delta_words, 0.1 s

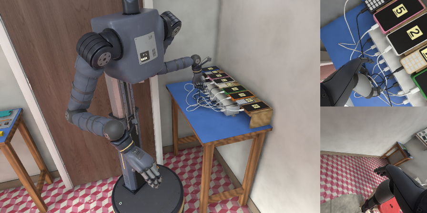R -88 661 548, 0 100 0, 88 0 -48, 96, tips 15 -12 123, 21 106 124, 4 106 125, -13 107 122, -28 104 102. L 273 727 1317, 36 72 -59, 15 -67 -72, 44, tips 15 -16 124, 29 -110 121, 5 -40 64, -10 -37 59, -22 -37 57. Base. Camera 830, -3 54 84, 100 5 0

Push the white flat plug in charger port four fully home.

R right 0t500500500i500500500m500500500r500500500l500500500 L right 8 down 20 near 4 tipaway 0 close 1t500500500i500500500m500500499r500500500l501500500 B500500500
